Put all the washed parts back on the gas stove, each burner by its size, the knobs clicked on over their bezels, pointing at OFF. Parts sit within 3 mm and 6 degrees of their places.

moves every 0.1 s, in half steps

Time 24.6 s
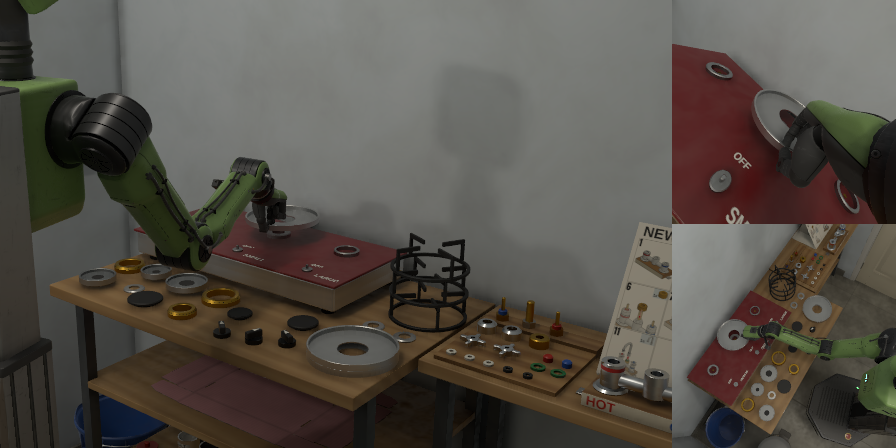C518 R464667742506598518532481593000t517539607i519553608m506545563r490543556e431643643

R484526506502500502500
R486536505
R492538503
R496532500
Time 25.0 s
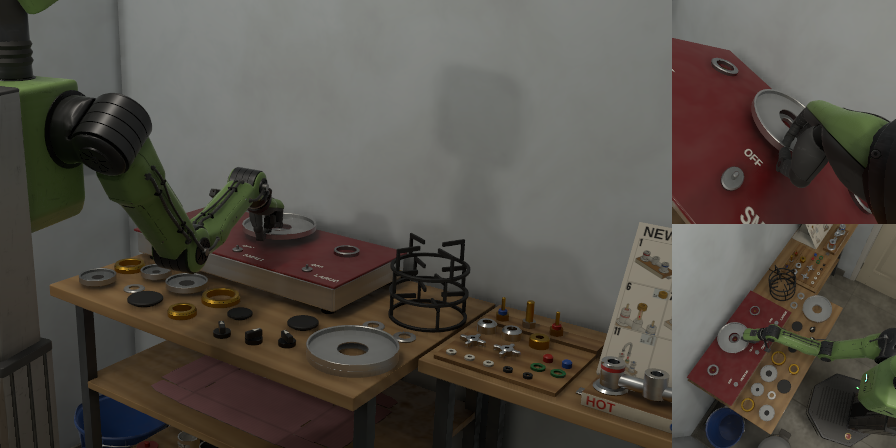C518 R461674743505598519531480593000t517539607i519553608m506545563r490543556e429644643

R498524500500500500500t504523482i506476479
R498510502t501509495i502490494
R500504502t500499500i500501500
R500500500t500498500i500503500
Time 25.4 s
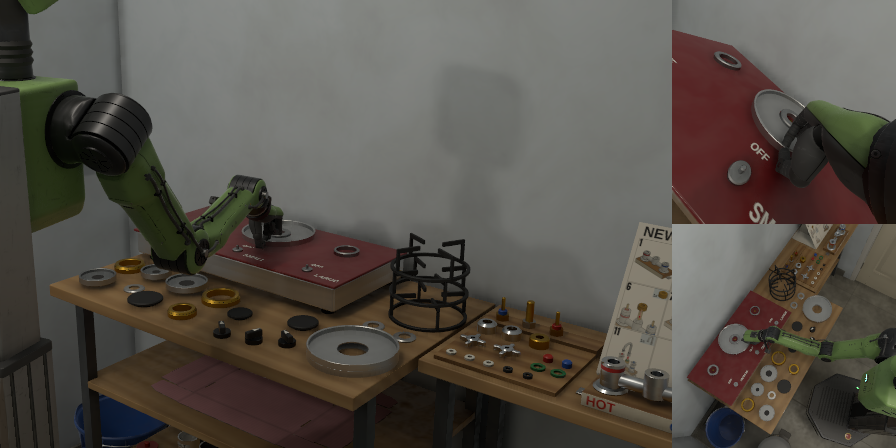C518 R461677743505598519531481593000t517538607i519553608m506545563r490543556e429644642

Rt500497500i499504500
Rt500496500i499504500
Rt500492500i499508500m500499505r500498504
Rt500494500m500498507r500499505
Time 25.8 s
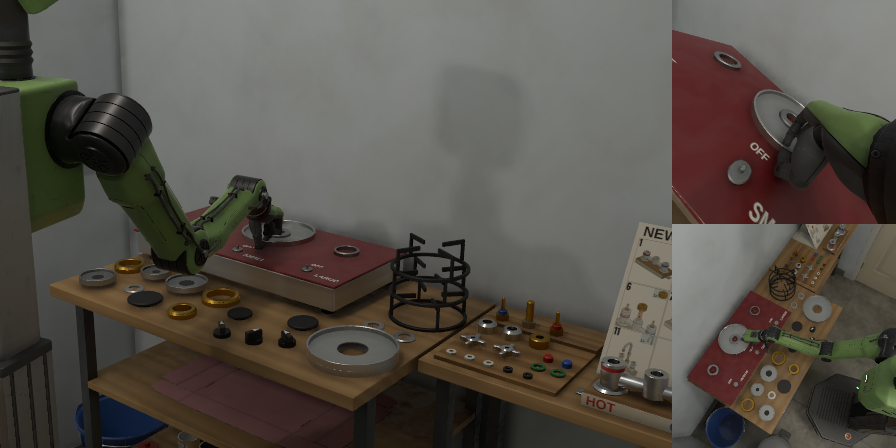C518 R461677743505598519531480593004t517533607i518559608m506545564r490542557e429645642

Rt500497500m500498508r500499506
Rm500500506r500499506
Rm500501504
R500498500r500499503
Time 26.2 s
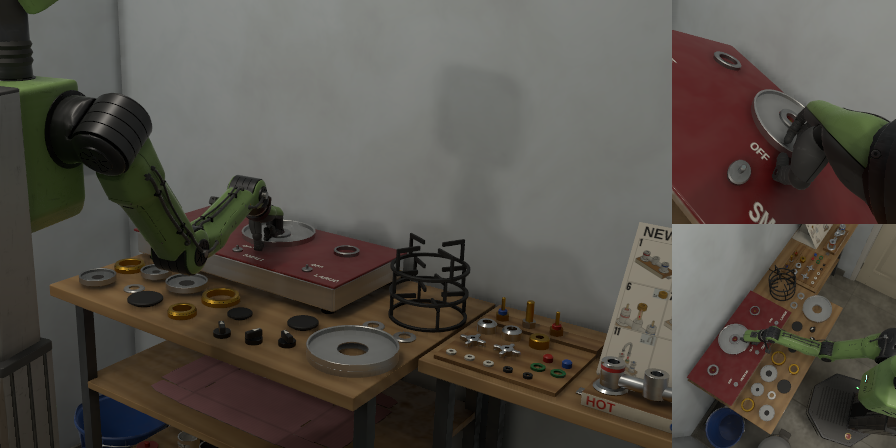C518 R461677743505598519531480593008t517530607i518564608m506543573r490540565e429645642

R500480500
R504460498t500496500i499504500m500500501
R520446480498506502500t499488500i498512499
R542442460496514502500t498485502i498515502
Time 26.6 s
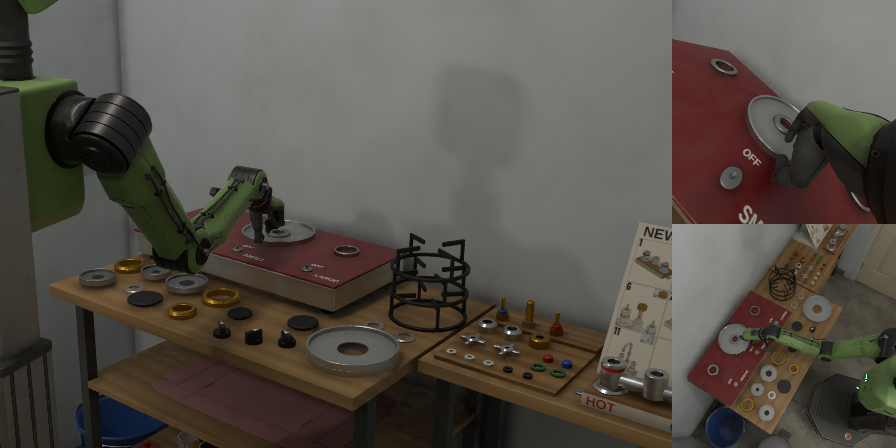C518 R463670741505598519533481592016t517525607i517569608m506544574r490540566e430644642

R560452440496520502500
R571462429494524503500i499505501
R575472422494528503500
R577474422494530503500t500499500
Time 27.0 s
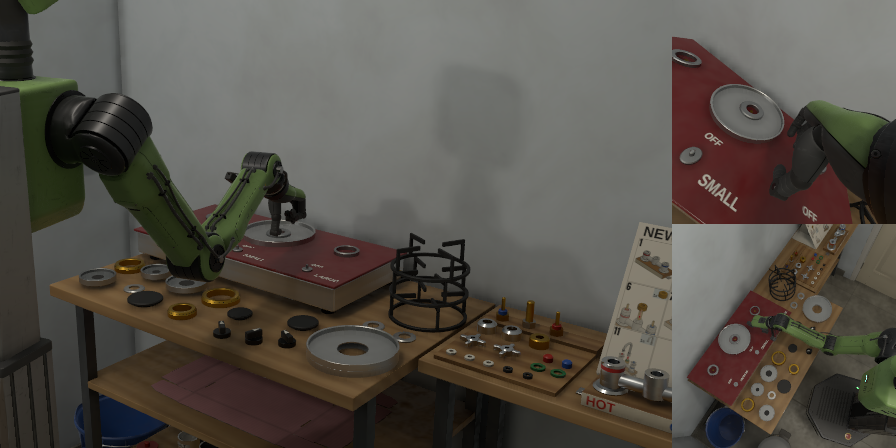C518 R476662727506599515548484586032t515515609i515580610m506544574r490540566e438646636

R577476420492532503500
R577474422492534503500
R577474422494536503500
R577476422494536503500
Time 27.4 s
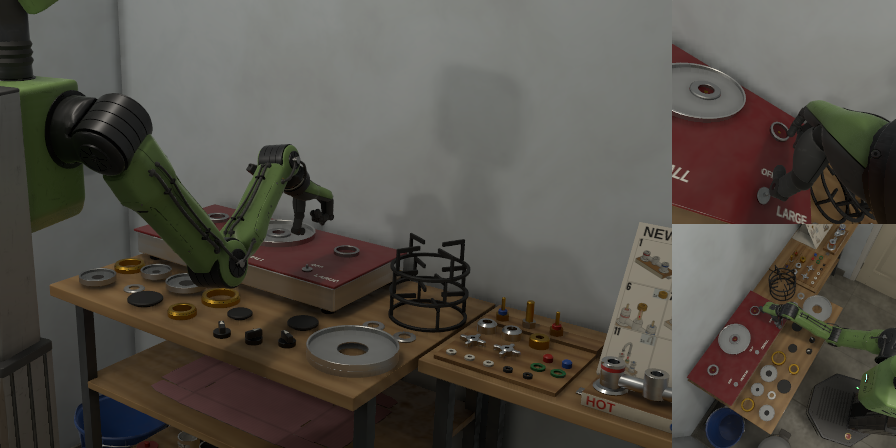C518 R492657711506599509568489573033t515514609i515580610m506544574r490540566e450646627

R573476425494538503500
R569476427496538502500
R568478431496538502500
R566480433496538502500
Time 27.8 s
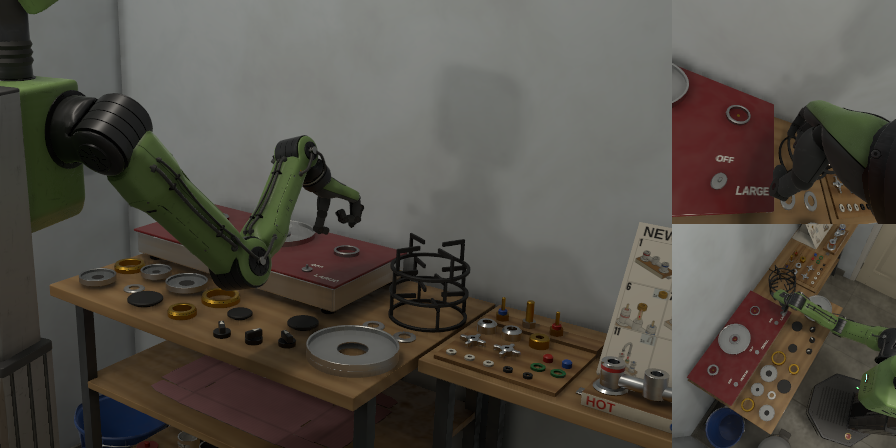C518 R506652695506600505585493552033t515514609i515580610m506544574r490540566e460643620

R562478436496538504500
R558480436496538504500
R556480438496538502500
R556480440498538502500
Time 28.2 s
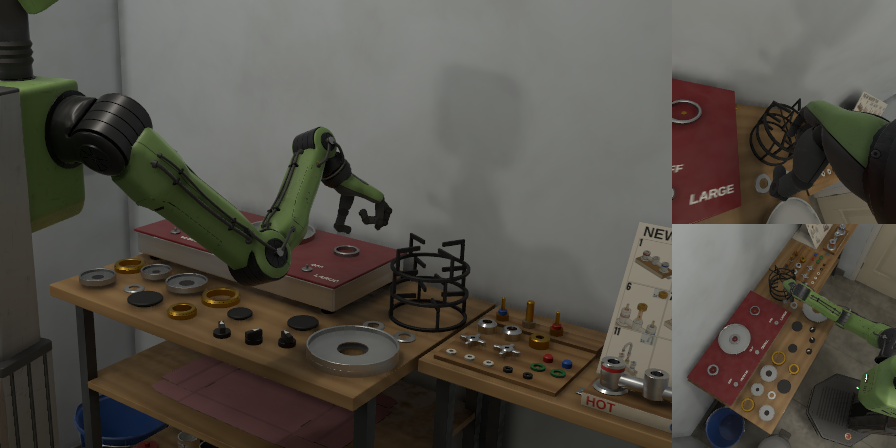C518 R518648682504600502596496527033t515514609i515580610m506544574r490540566e469638615

R554480440498538502500
R553484441498538502500
R551488443498538502500
R551496443498538502500
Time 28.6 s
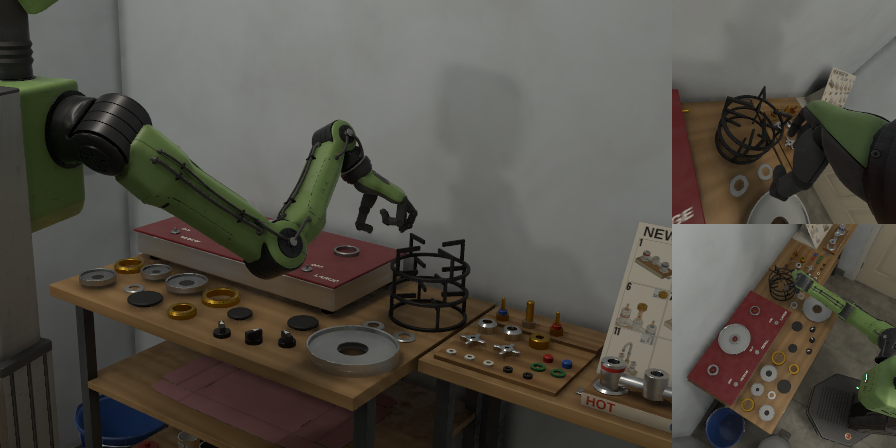C518 R529644670502600500600498499033t515514609i515580610m506544574r490540566e476633611

R551518445498538502500
R547544447498534502500
R531574465498520500500
R514598481500506500500
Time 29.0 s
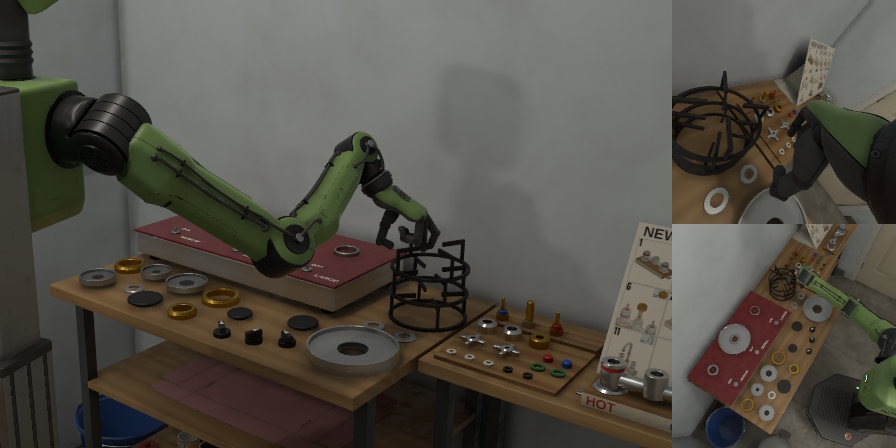C518 R538653660500600499597500477033t515514609i515580610m506544574r490540566e478632606

R503610494500494500500
R500610498500488500500
R498602498500486500500
R498590498502486500500
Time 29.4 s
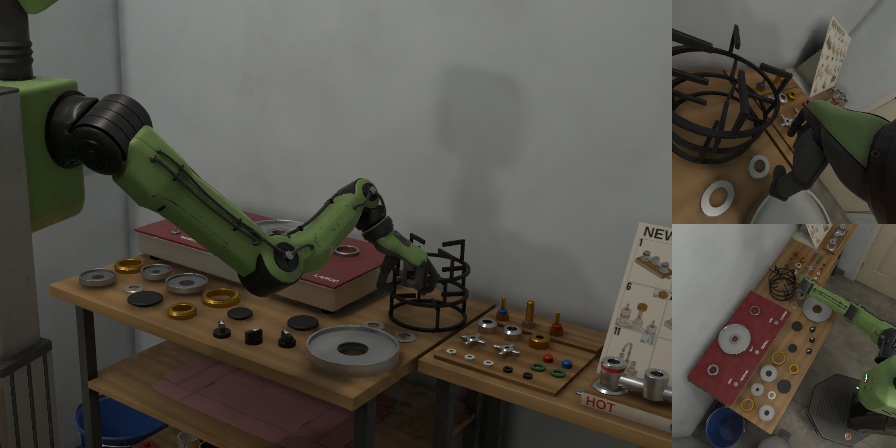C518 R538673659500600499598500482033t515514609i515580610m506544574r490540566e473638602

R498566500502488500500
R498544500502492500500
R498520500
hold
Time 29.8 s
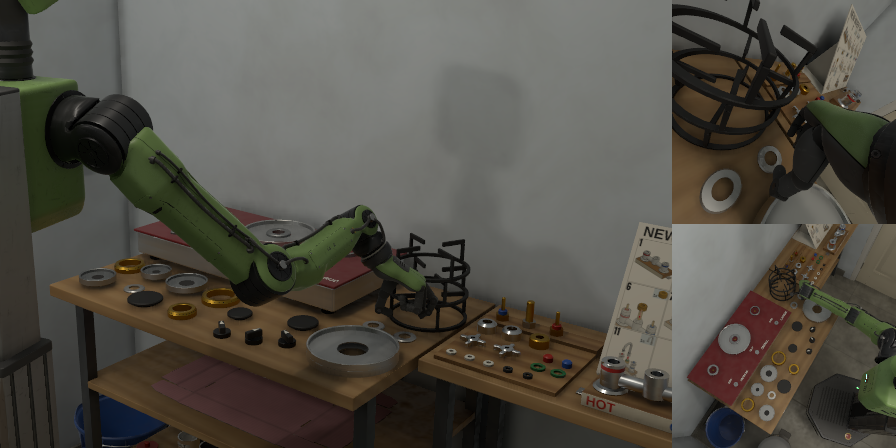C518 R538686659500600500599500489033t515514609i515580610m506544574r490540566e471641600

hold
hold
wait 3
R502516502500494500500
R502534504500490500500
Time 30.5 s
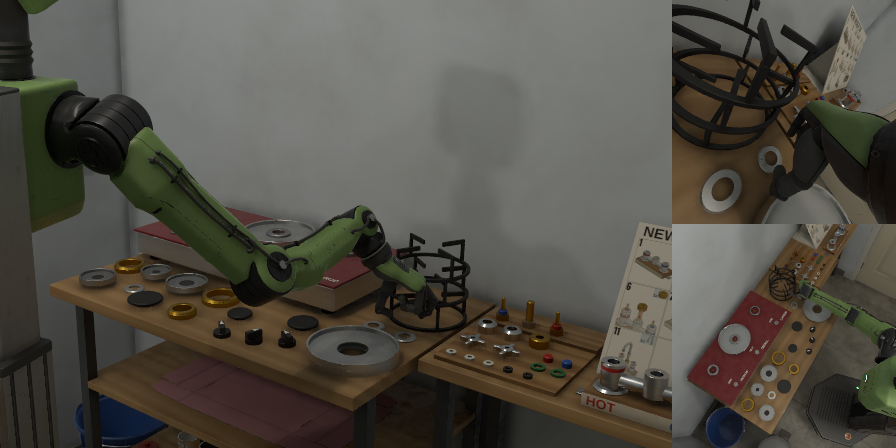C518 R538686659500600500600500490033t515514609i515580610m506544574r490540566e471641600

R500546504500488500500
R500546502500488500500
R500536500500490500500
R498524500500494500500t501504498i501496498
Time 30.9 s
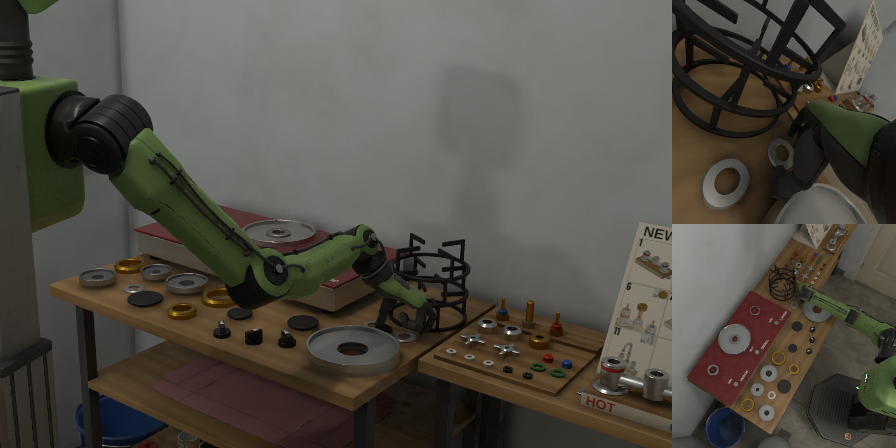C518 R539695660500600500600500499033t515514609i515580610m506544574r490540566e469643600

R498512500t501505498i501495498
hold
R500502500t501504499i501495500
R500502500500498500500t500501500i500499500
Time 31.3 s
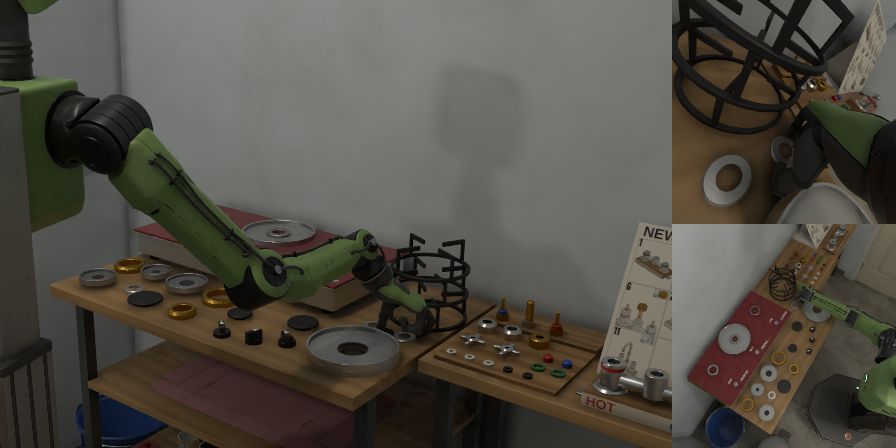C518 R538697660500600500600500500027t517518607i516575608m506544574r490540566e468643600

Rt500503499i500497499m500500499r500500499
Rt500504499i501496498m500500497r500500497
hold
Ri501495499m500500497r500500497
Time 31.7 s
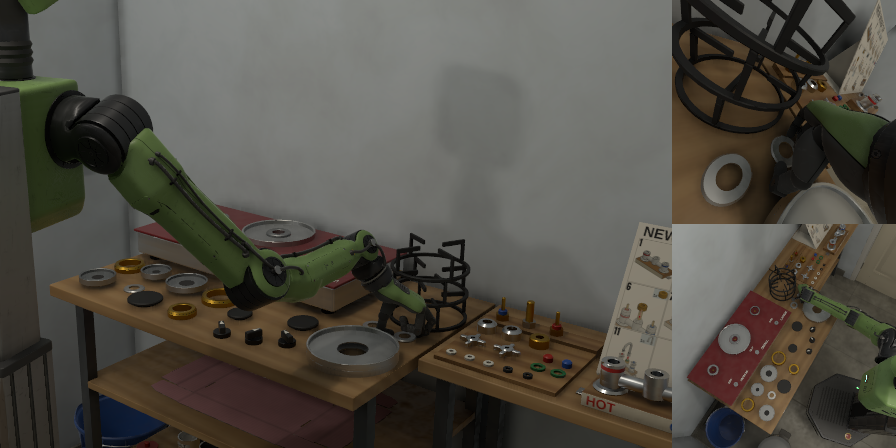C518 R538697660500600500600500500026t516518607i517575608m506544571r490540563e468643600

Rt500504499m500500497r500500497
Rm500500497
Rm500500497r500500497
hold
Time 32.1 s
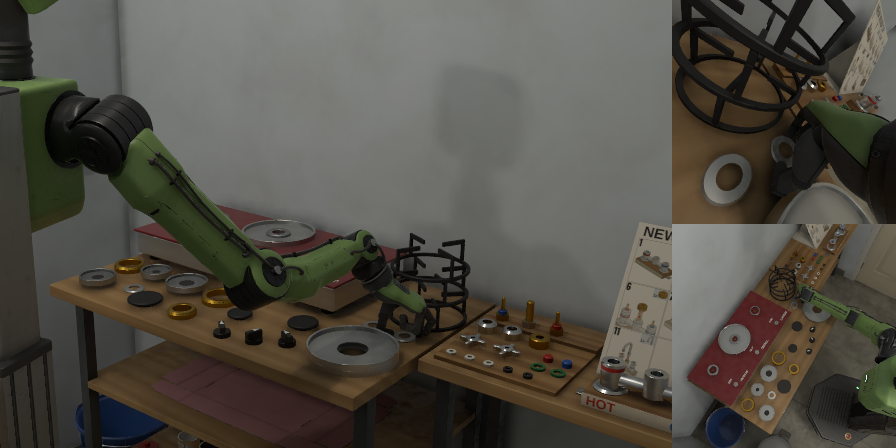C518 R538697660500600500600500500027t516518607i517575608m506544567r490540559e468643600

Rm500500497r500501498
hold
hold
R500494500500502500500m500501499r500502499
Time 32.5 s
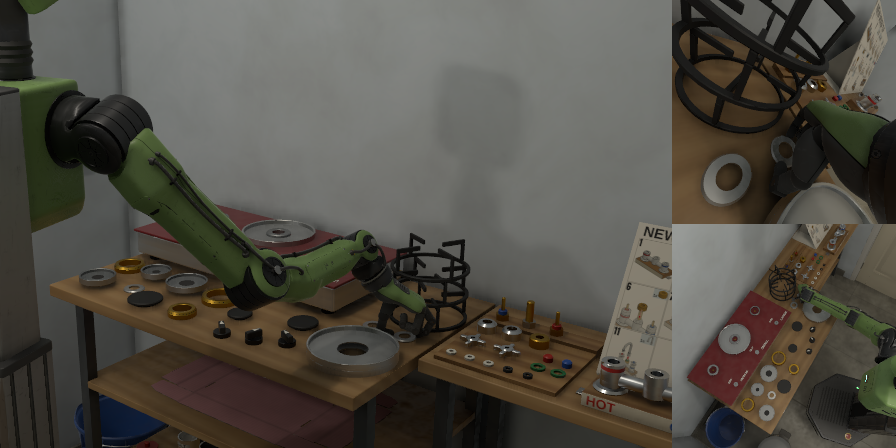C518 R538697660500600500600500500027t516518607i517575608m506544565r490541558e468643600

R500486500500504500500
R500476500500506500500
R498470500500506500500
R490456503500508500500
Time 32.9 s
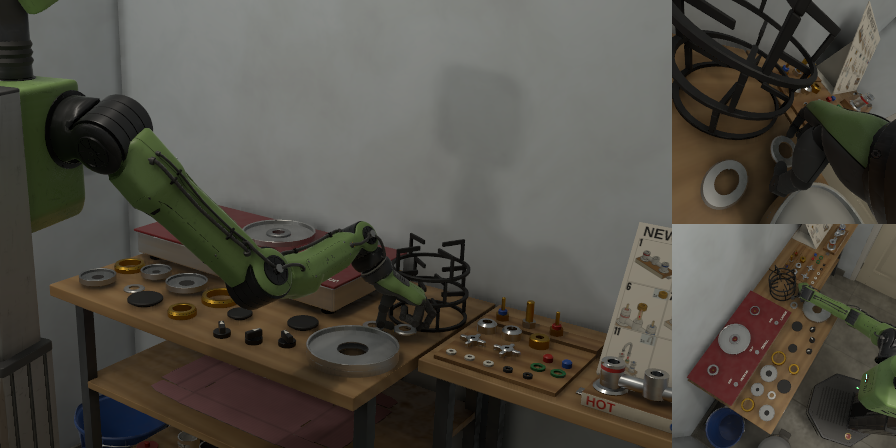C518 R538692659500600500600500496027t516518607i517575608m506545564r490543557e469643600

R480442504500508500500
R462430506500506500500
R448430507
R440440508498498500500
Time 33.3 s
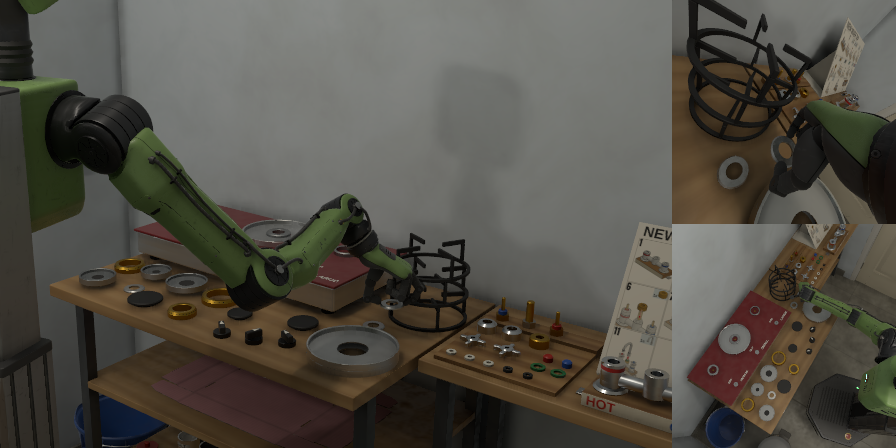C518 R530678661501600500600499493027t516518607i517575608m506545564r490543557e470642598

R442454508500494500500
R454470506500494500500
R468482505500496502500
R484492504
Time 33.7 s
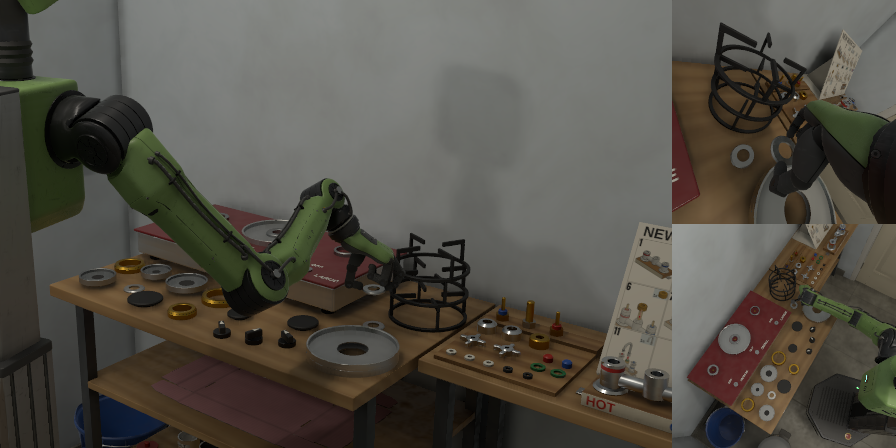C518 R522673662501600500600499496027t516518607i517575608m506545564r490543557e468644596

R494498503498498500500
hold
R500500502500500500500
B500500502
R498500500 B500500511
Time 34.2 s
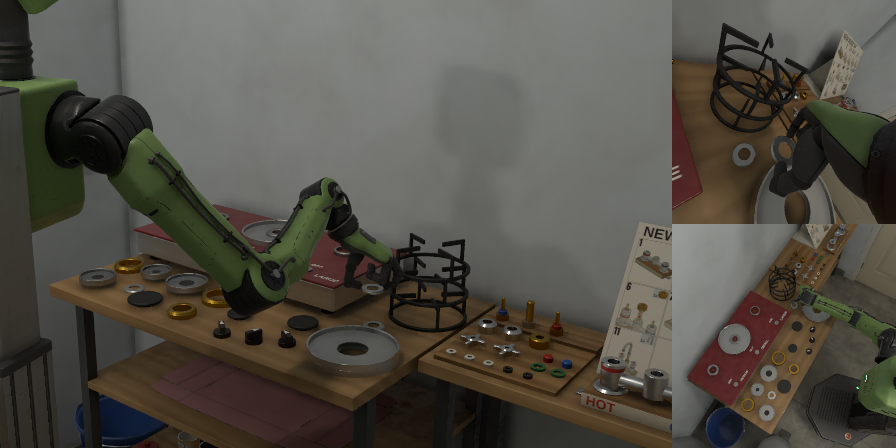C518 R521672662500600499600500497027t516518607i517575608m506545564r490543557e468644597

B500500528
R498500502 B500500546
B500500557
R498498504 B500500558
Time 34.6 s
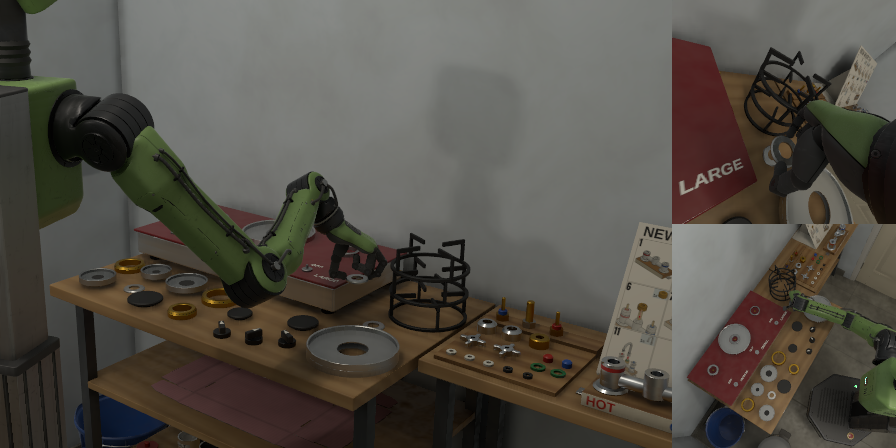C518 R514672676500600500600500506027t516518607i517575608m506545564r490543557e466644608

B500500549
B500500532
R502500498
R502500496
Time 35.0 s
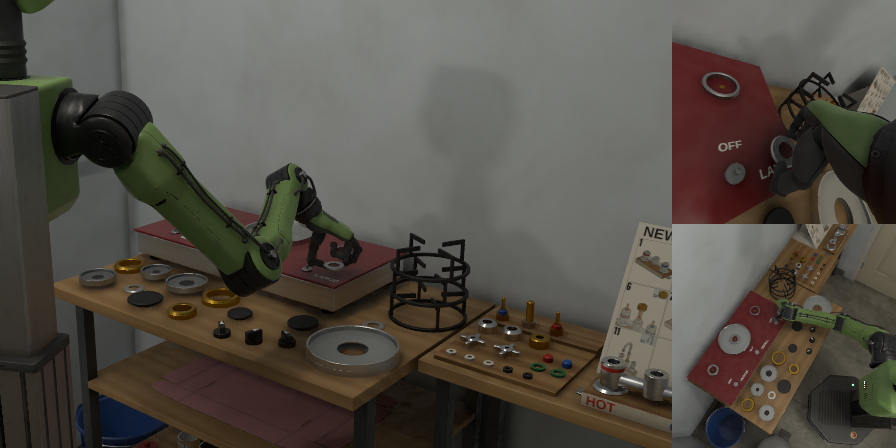C518 R502672694500600500598500518027t516518607i517575608m506545564r490543557e464644618

hold
hold
hold
hold
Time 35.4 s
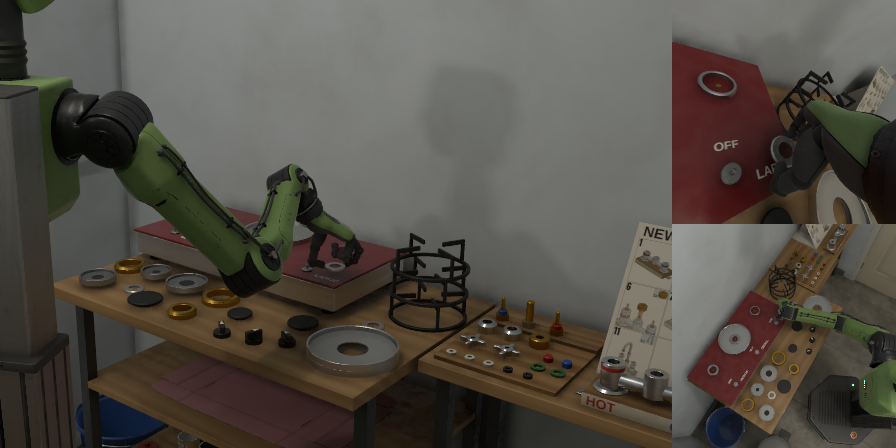C518 R502672693500600500598500518027t516518607i517575608m506545564r490543557e464644618

R489496507500494500500
R477494514500486500500
R462490524500478500500
R453488529500472500500
